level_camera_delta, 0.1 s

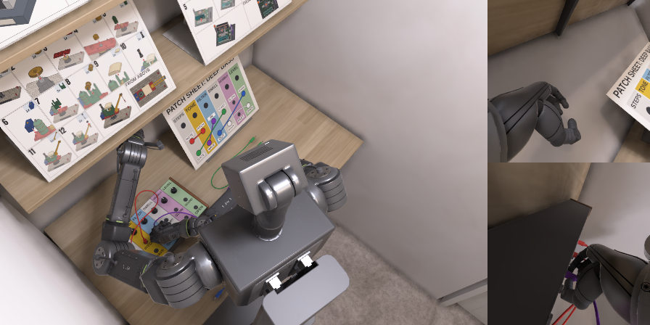R -244 1318 498, -75 36 55, -60 -3 -80, 4, tips 11 28 88, 15 51 92, 6 38 53, -9 36 46, -18 36 42. L -289 1080 765, 0 85 53, 34 50 -80, 12, tips 14 -22 90, 14 -57 91, 5 -36 62, -9 -34 55, -18 -32 50. Base. Camera 2187, 5 86 51, 100 -6 0

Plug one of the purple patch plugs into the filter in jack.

R500497498500500500508t500494502i499507500m500499503r500499502l500499502 L500500500t501500500i500500500m500500500r500500500l500500500 B500500500
